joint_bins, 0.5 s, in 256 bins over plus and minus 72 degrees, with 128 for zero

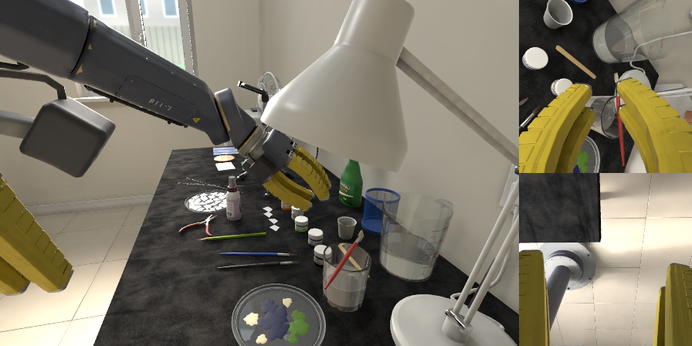R joints 96 9 -111 73 128 -86 60, 666 -1 238, 0 0 -100, 44 -90 0, 110. L joints 85 -17 115 83 136 49 147, 782 460 163, 71 24 -66, 71 -18 69, 25. Camera 862 -28 393, -36 87 -35, 93 37 -2

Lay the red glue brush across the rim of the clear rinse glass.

128 128 128 128 128 128 128 255 134 124 132 143 129 136 116 56
